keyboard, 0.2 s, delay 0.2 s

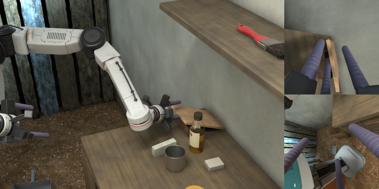R -388 729 1023, 37 60 71, 84 11 -54, 116. L 114 880 1341, 61 34 72, 35 -93 14, 54. Camera 964, -2 51 86, 100 3 0

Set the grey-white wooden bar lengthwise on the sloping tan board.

L> a16 r17 s27 i1 e4 j6
